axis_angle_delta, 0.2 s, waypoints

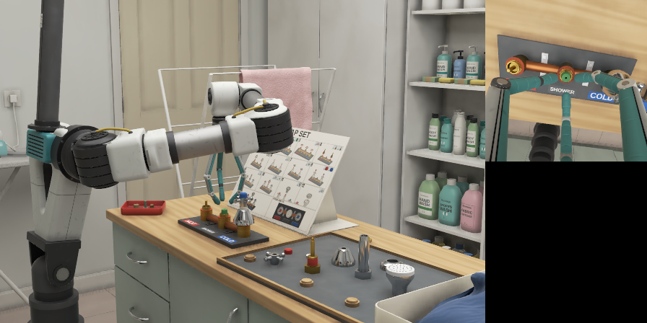R 485 -66 977, 0 0 -100, -40 -92 0, 30, tips 0 -21 199, 19 11 200, -18 11 200. Base. Camera -575 -1607 1430, 58 79 -18, 81 -59 -1

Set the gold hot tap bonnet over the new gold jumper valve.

position: -0.2 -1.9 4.8; rotation: 0.02 0.02 1.00 3.0; gripper: 4.7; thumb: 0.0 -0.9 0.0; index: 0.7 0.5 0.0; middle: -0.8 0.5 0.0
base: 0.0 0.0 0.0
